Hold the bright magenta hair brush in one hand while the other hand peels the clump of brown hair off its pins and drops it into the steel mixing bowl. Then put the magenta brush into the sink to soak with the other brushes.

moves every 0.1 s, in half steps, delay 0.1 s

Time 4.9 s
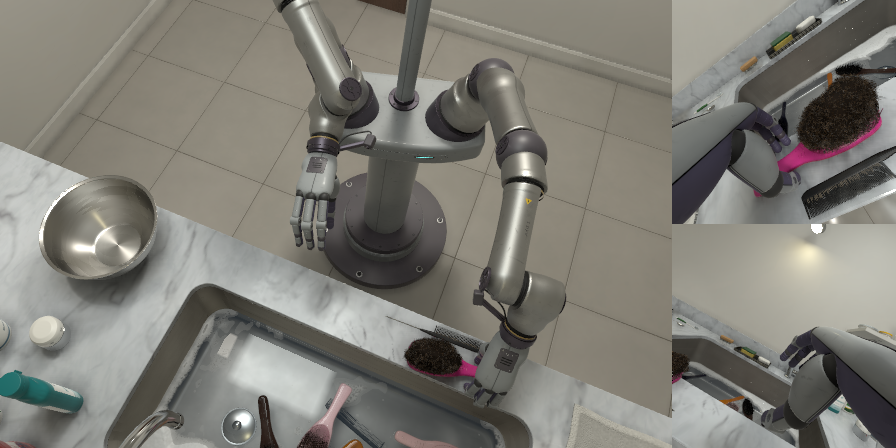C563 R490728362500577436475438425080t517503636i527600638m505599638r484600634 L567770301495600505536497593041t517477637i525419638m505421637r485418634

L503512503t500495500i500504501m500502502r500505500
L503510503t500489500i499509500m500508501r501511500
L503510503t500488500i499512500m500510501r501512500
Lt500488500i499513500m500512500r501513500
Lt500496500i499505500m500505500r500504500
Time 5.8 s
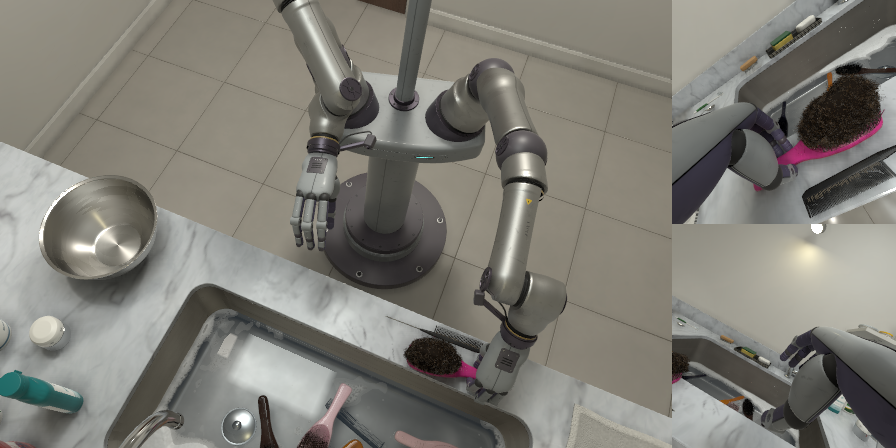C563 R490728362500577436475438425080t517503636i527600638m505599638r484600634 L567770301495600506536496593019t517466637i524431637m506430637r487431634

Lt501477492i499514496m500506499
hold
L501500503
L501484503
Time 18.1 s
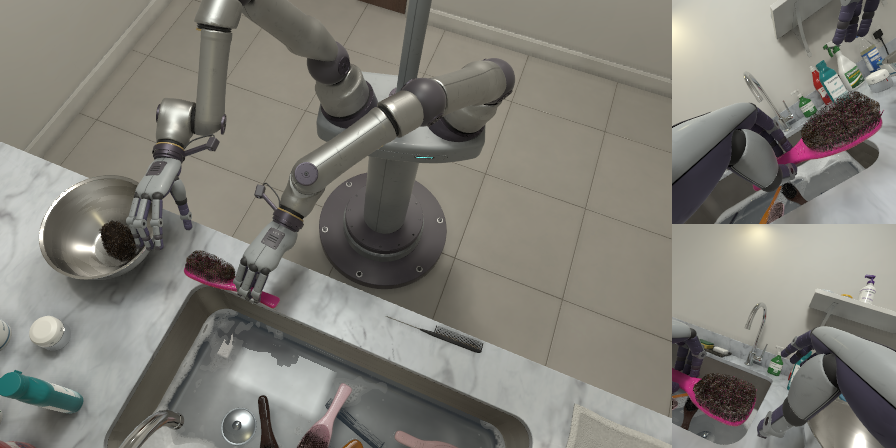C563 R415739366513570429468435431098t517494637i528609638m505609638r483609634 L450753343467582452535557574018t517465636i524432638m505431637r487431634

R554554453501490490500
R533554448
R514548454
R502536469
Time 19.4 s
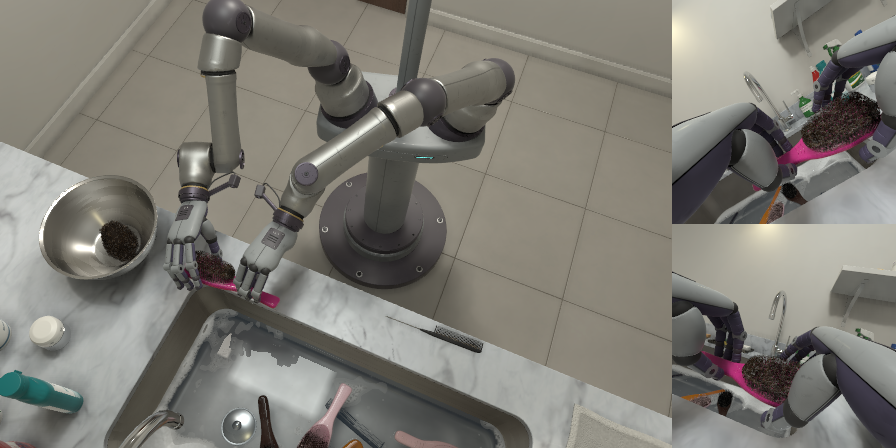C563 R428755353524569431468439428078t517505637i527599638m506599638r484600634 L450753343467582452535557574018t517466636i524432638m506431637r487432634

Rt500511500i499490500m500488500r501489500
Rt500504500i499489500m500488500r501488500
Rt500496500i499488500m500500499r501488500
Rt500504499i500499499m500499499r500496500
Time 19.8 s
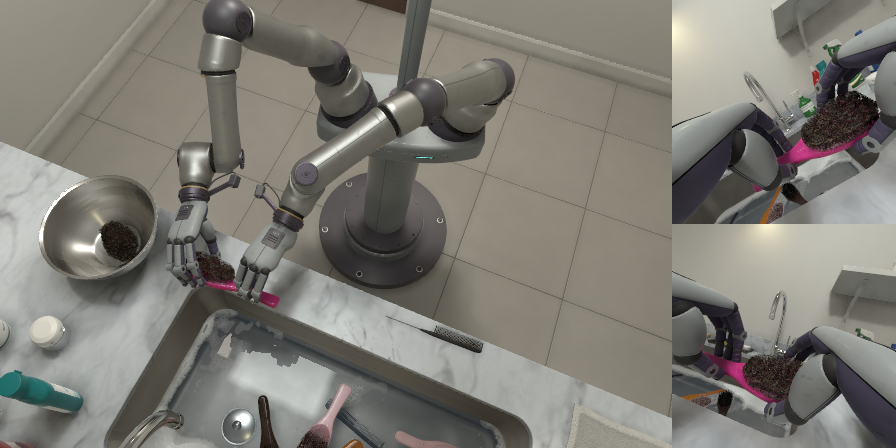C563 R428755353524569431468439428058t517512637i526587638m506586639r485585634 L450753343467582452535557574018t517466637i524432638m505431637r487432633

Rt500519498i500496499m500497499
Rt501531495i499491498m500492498r500503500
Rt502530495i499486498m500490498r500500499
Rt502529495i499482497m500487497r501493498
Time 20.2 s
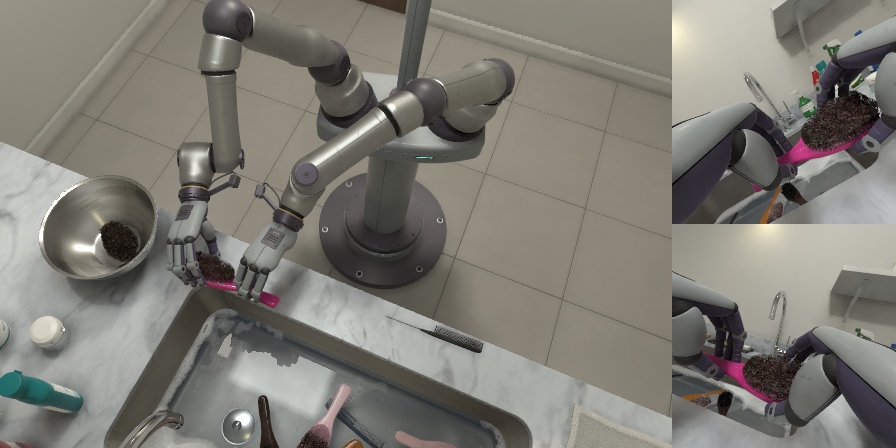C563 R428755353524569431468438428056t516514636i526587638m506587638r485583634 L450752343467582452535557574018t517466637i524432638m506431637r487432633

Rr501493498
Rr500495499 Lt500483494i499510496m500503499r500503499
Rt502530494 Lt500494499i500503499m500501500r500501500
Lt500501500i500499500m500499500r500499500
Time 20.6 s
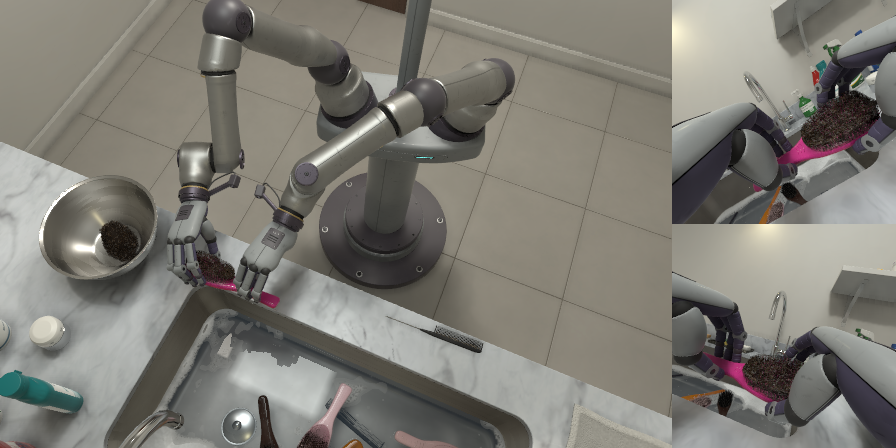C563 R428755353524569431468438428055t517514637i526586638m506585638r486581633 L450753343467582452535557574018t517466637i524432638m506431637r487432633

Lt500501500i500499500m500499500r500499500
Lt500501500i500498500m500498500r500498500
L500500500t500502500i500498500m500497500r500498500
Lt500506500i500495500m500494500r499493500
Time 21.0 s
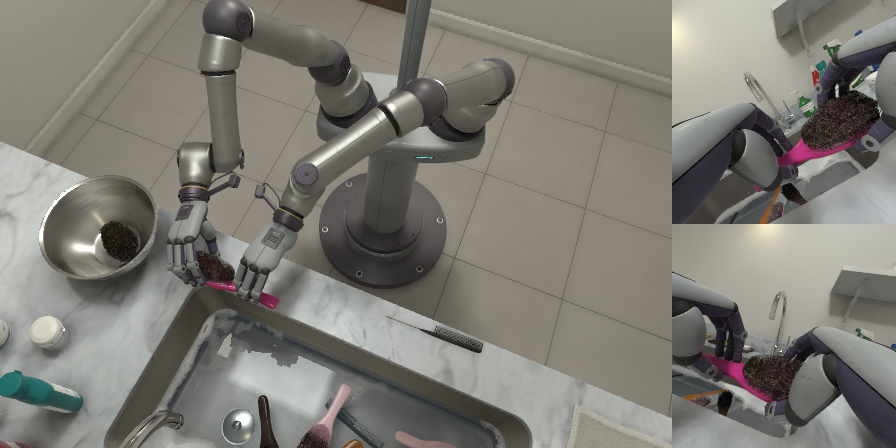C563 R428755353524569431468439428055t517515637i526586638m506586638r486581633 L450753343467582452535557574022t517468637i524429638m506429637r487430634

Lt500511500i501490500m500489500r499489500
Lt499512500i501489501m500489501r499488500
Li501492500r499492500
hold
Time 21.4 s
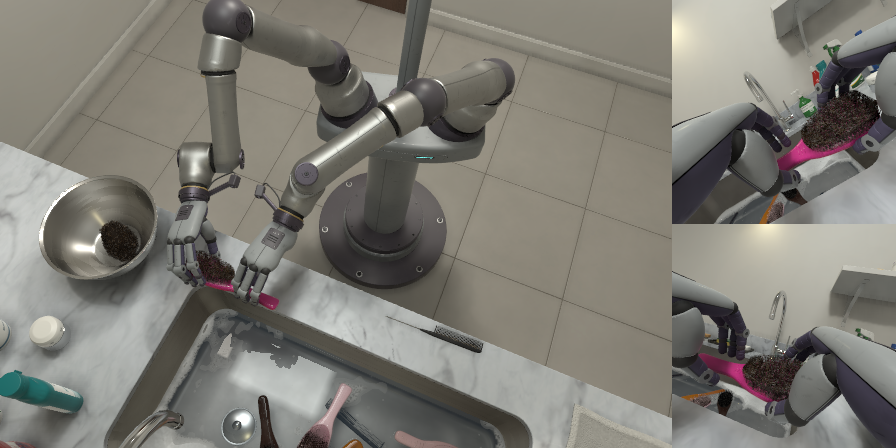C563 R428755353524569431468439428055t517515637i526586638m506586638r486581633 L450753343467582452535557574042t517478637i525420638m505418637r486419634

Lm500499500
Lr500499500
hold
L502498501
L509482510501502498500
R501500496 L521460518
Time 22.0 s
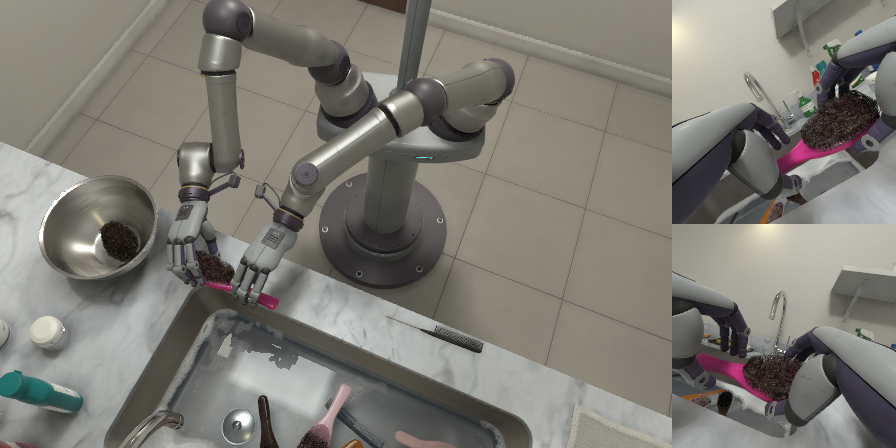C563 R428755353523569431468439428055t517515637i526586638m506586638r486581633 L450752343467582452535557574050t516482637i525416638m505415638r485415634

R506498477506500502500 L539438522498502499500
R510498453512500502500 L557428519500502500500
R515500427518500504500 L573430510
R517508408524502504500 L578440499503498499500
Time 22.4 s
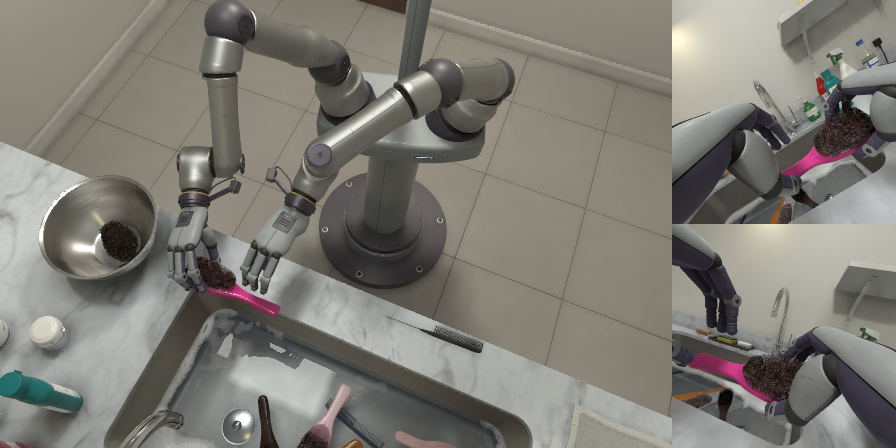C563 R429755348523572434469442425055t517515637i526586638m506586638r486580633 L458740347467581452537558573050t516482637i525416638m506415638r485415634

R519526407529504502500 L566454493
R517546415532506500500 L547468493500498500500
R509562436533508496500 L524484498500498500500
R507572456534508495500
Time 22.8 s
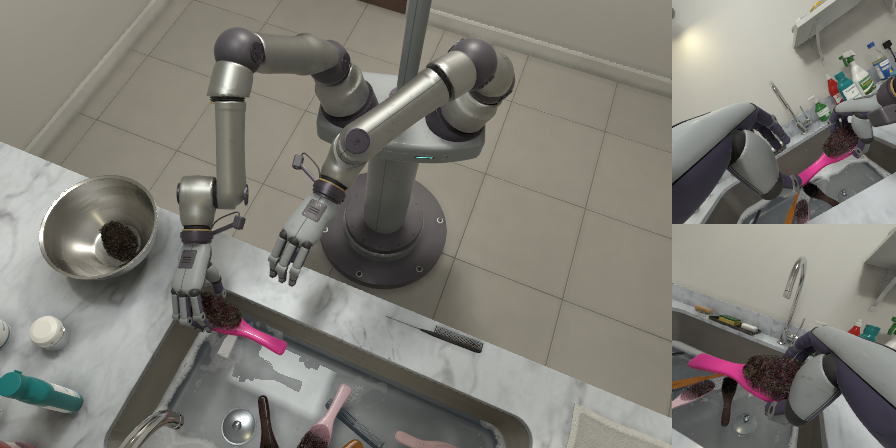C563 R432761329521584450468458415055t517515637i526586638m505586638r486580633 L472730346468582452536557574050t516482637i525416638m505415638r485415634

R501574473534510495500
R499574485534510495500
R497576490534510495500
R494580492532510492500
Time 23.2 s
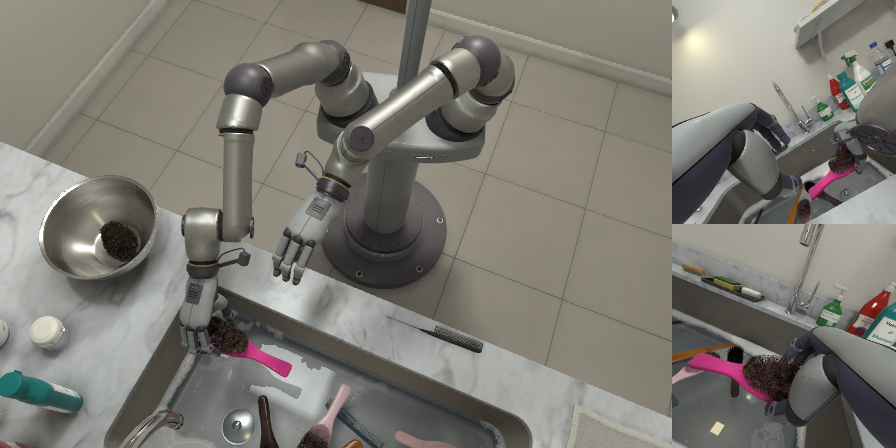C563 R434778324522593472461483410055t517515637i526586638m505586638r486580633 L473729347468582452536557574050t516482637i525416638m505415638r485415634

R496584494532512492500
R498584495532512492500 L501500498
R498576495528512493500
R497570497522512493500
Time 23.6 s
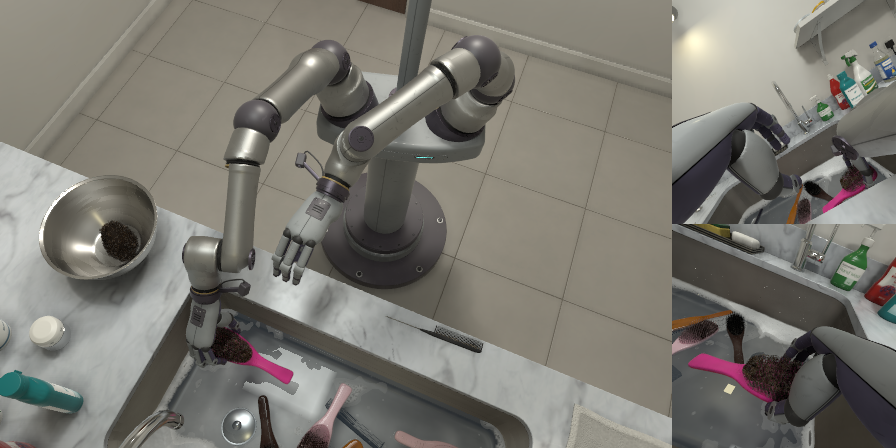C563 R434796323527596494453508412055t517515637i526586638m505586638r486580633 L473729346468582452536557574050t516482637i525416638m505415638r485415634

R497562497517512493500
R499558497515512494500
R500550500510510495500
R498538499506508496500
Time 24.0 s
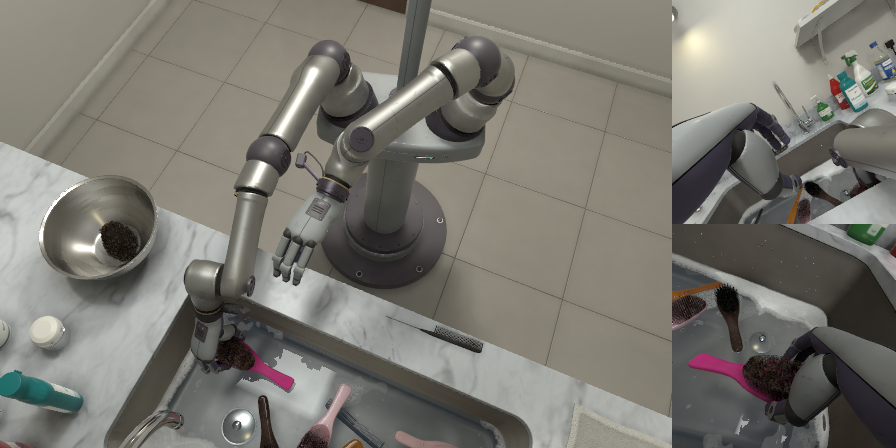C563 R434810323533594505446523419055t517515637i526586638m505586638r486580633 L473729346468582452536557574050t516482637i525416638m505415638r485415634

R498526499503506497500
Rt500530494i499483497m500487496r500497500
hold
hold
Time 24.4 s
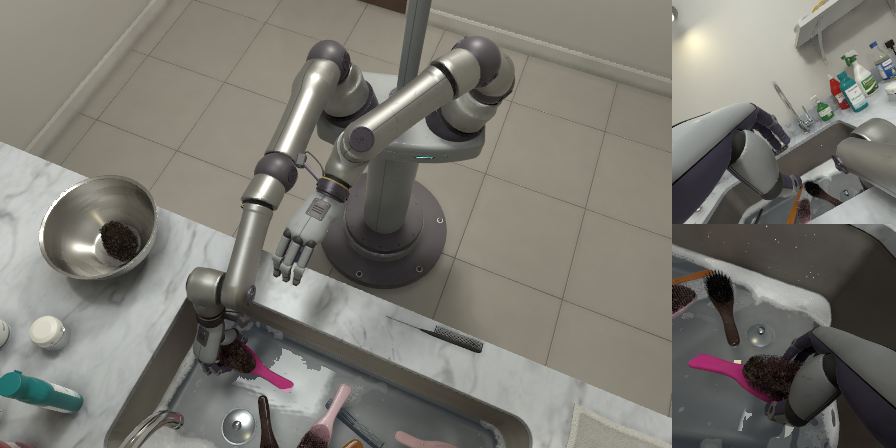C563 R433816323535594506443526422054t517515637i526586638m505585638r486580633 L473729346468582452536557574050t516482637i525416638m505415638r485415634

Rt500515498i500492499m500494498r500498500
Rt501500500i500501500m500500501r500500499
Rt501499500m500501500r500501500
Rt500499500i500502500m500502500r500502500
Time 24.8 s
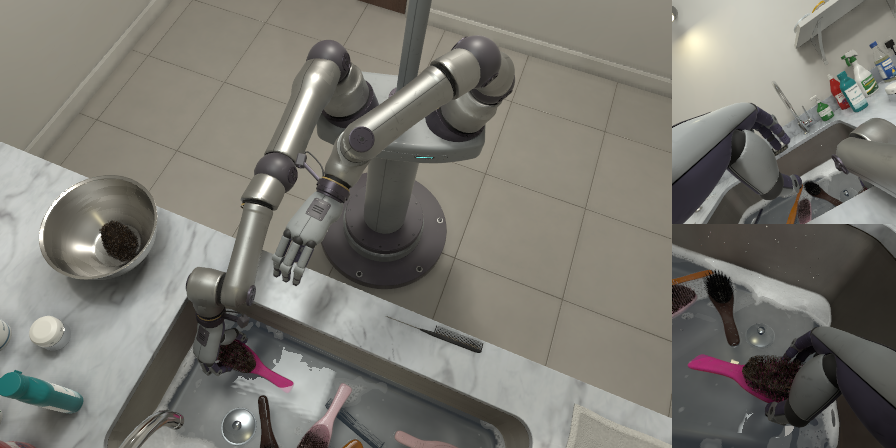C563 R433816323535594506444526422056t516513637i526587638m505586638r486581634 L473729346468582452536557574050t516482637i525416638m505415638r485415634

Rt500499500i500502500m500502500r500503500
Rt500498500i500502500m500502500r500503500
Rt500493500i501507500m500508500r499512500
Rt500490500i501511500m500513500r498517500
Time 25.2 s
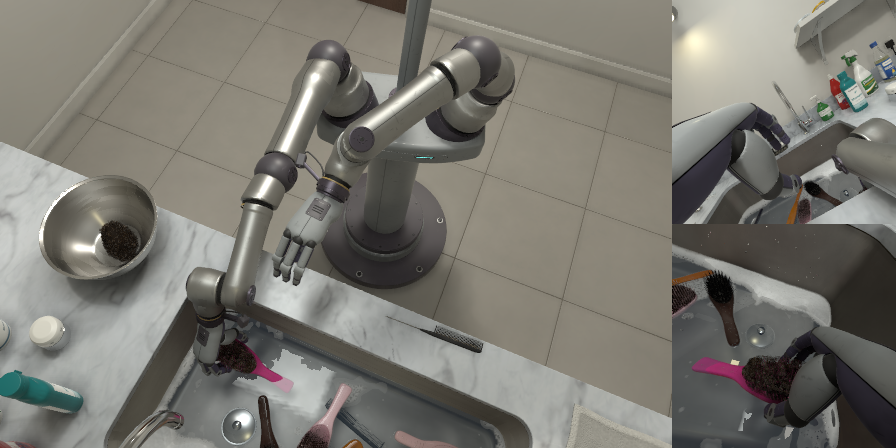C563 R433816323535594506444526422061t517511637i526589638m506589638r485584634 L473729346468582452536557574050t516482637i525416638m505415638r485415634

Rm500510500
Rt500496500
Rt500499500
Rr500501500
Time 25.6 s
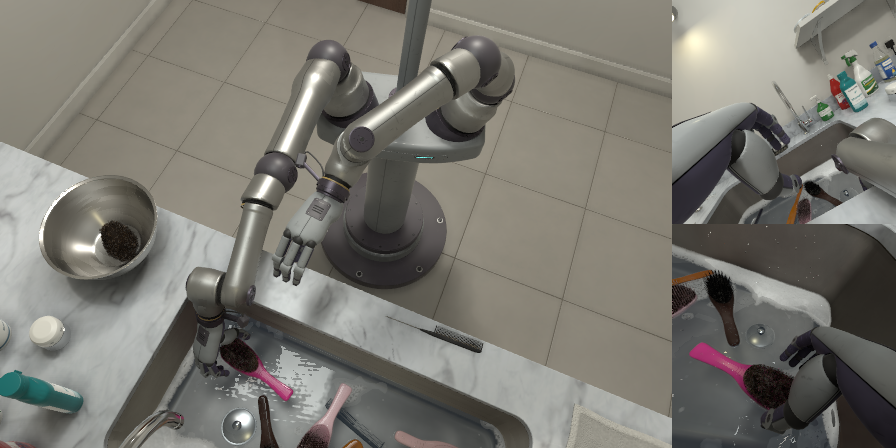C563 R433816323535594506444526422082t517502637i527600638m505601638r484600634 L473729346468582452536557574050t516482637i525416638m505415638r485415634

R501488498499498502500
R503468499495494502500
R502444501489488507500
R501422503482486511500
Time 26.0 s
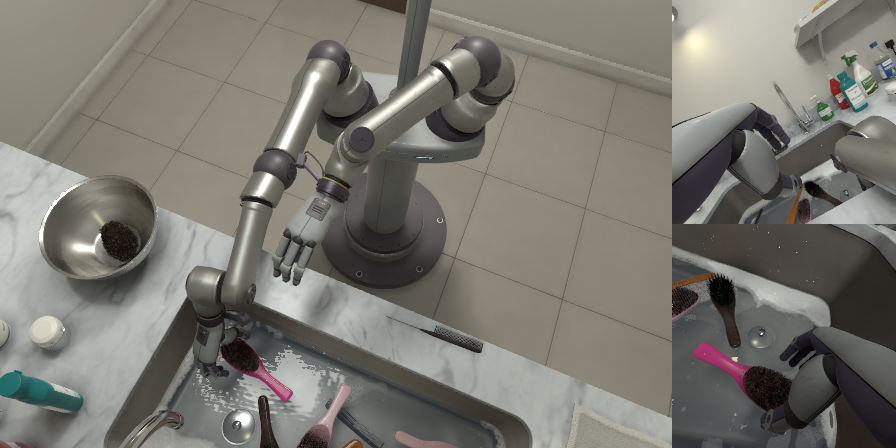C563 R434813323534594506445525420082t516502637i527600638m506601638r484601634 L473729346468582452536557574050t516482637i525416638m506415638r485415634

R503412503475484511500
R501412504471484509500
R501418504471488509500
R502422507470490507500
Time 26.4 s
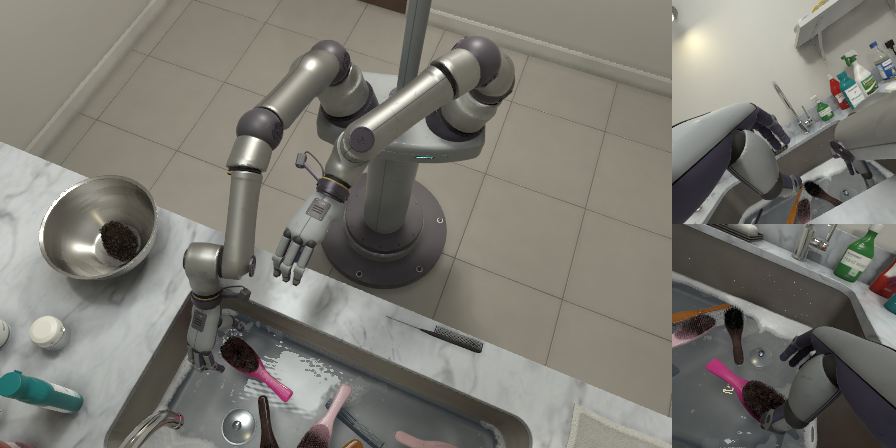C563 R434795323526596493453506412082t516502637i527600638m506601638r484601634 L473729346468582452536557574050t516482637i525416638m505415638r485415634

R502426507470490507500
R500428506470490507500
R501428511468490506500
R498430518468492506500
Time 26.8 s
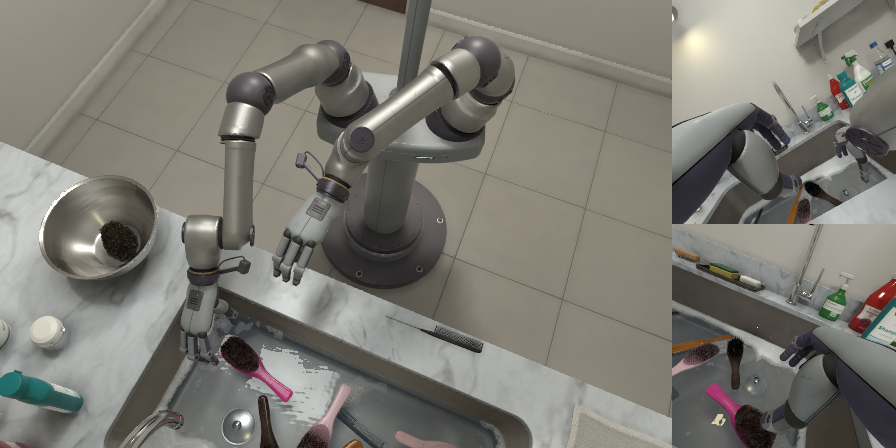C563 R434778323522594473461483410082t516502637i527600638m506601638r484601634 L473729346468582452536557574050t516482637i525416638m505415638r485415634

R499438521471494505500
R502450520478494503500
R501470515487496502500
R502486507494498500500
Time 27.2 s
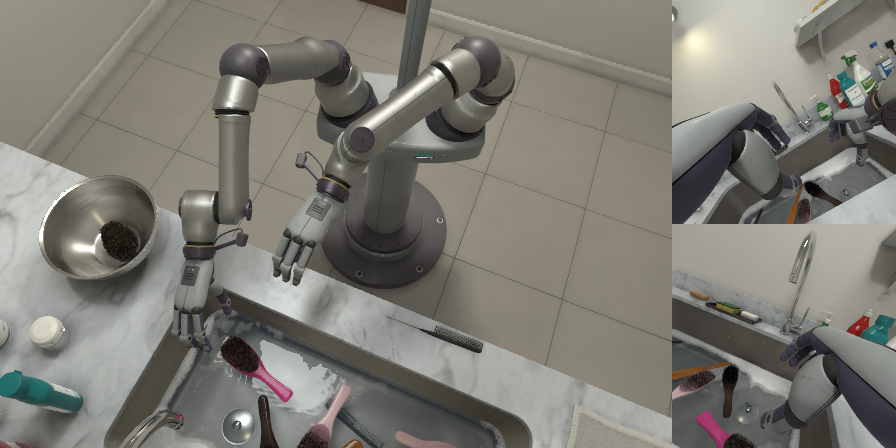C563 R433763327520586454467461414082t516502637i527600638m505601638r484601634 L473729346468582452536557574050t516482637i525416638m505415638r485415634

hold
hold
hold
hold
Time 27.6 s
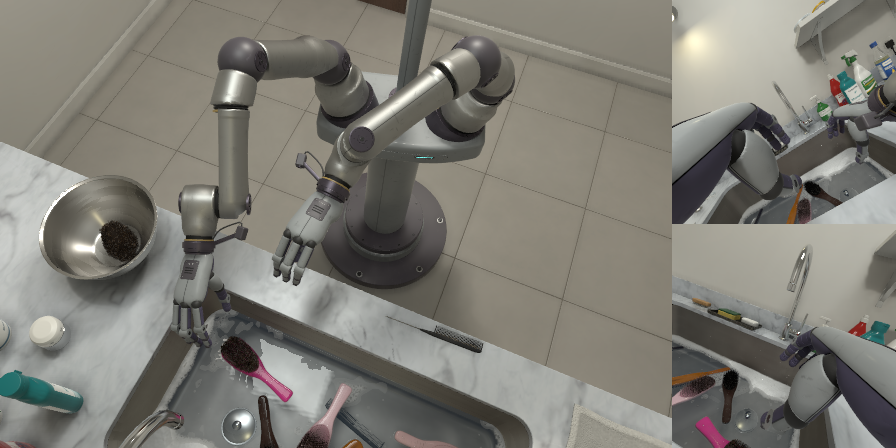C563 R433762327520585452467460414082t516502637i527600638m505601638r484601634 L473729346468582452536557574050t516482637i525416638m505415638r485415634

hold
hold
hold
hold
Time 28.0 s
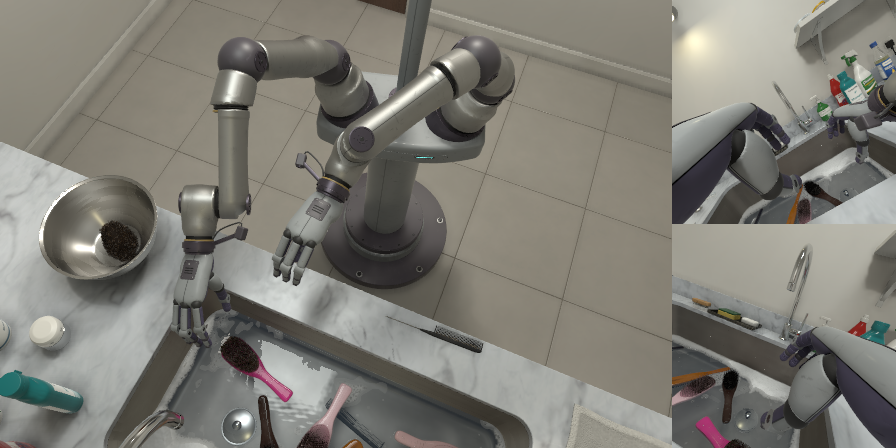C563 R433762327520585452467460414082t516502637i527600638m506601638r484601634 L473729346468582452536557574050t516482637i525416638m506415638r485415634

hold
hold
hold
hold
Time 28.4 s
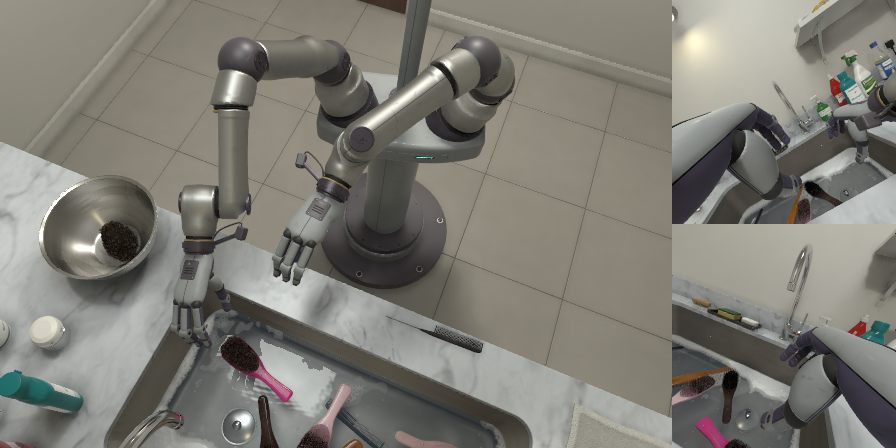C563 R433762327520585452467460414082t516502637i527600638m506601638r484601634 L473729346468582452536557574050t516482637i525416638m506415638r485415634

hold
hold
hold
hold
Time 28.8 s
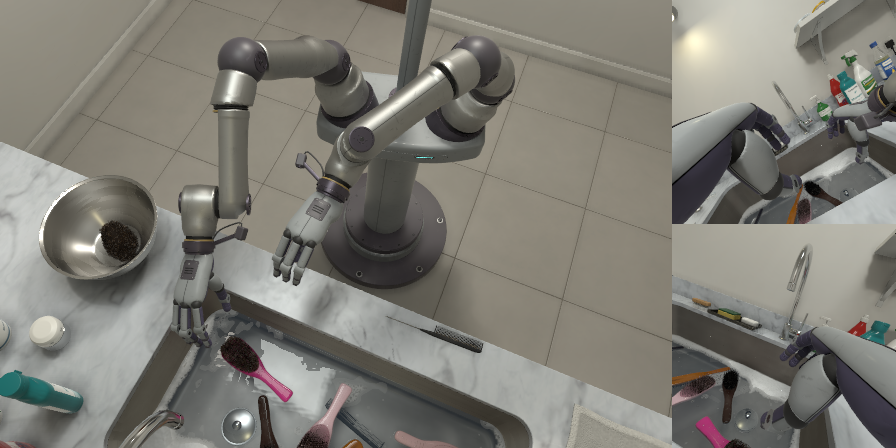C563 R433762327520585452467460414082t516502637i527600638m506601638r484601634 L473729346468582452536557574050t516482637i525416638m505415638r485415634

hold
hold
hold
hold
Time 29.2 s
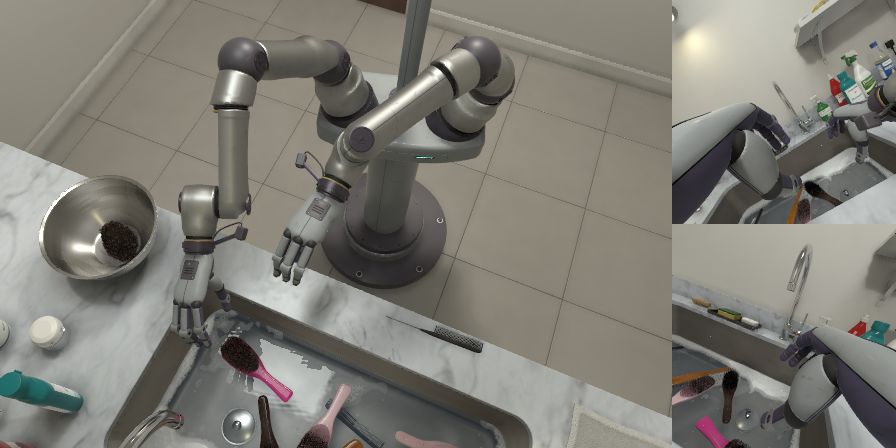C563 R433762327520585452467460414082t516502637i527600638m505601638r484601634 L473729346468582452536557574050t516482637i525416638m505415638r485415634

hold
hold
hold
hold
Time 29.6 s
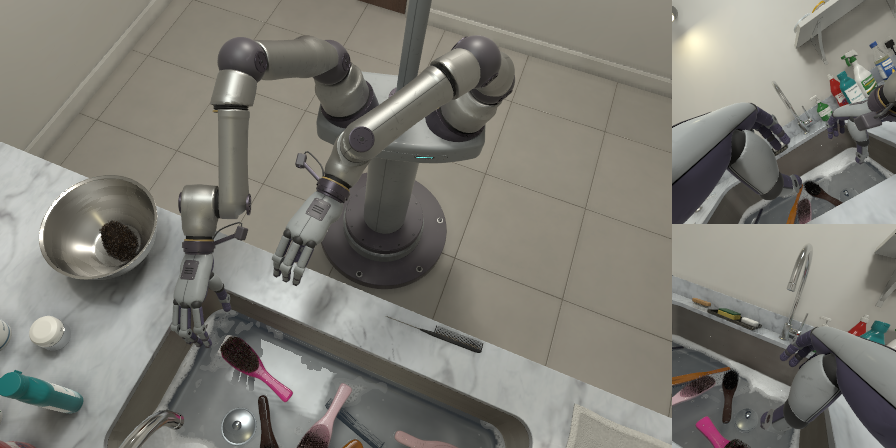C563 R433762327520585452467460414082t516502637i527600638m505601638r484601634 L473729346468582452536557574050t516482637i525416638m506415638r485415634

done
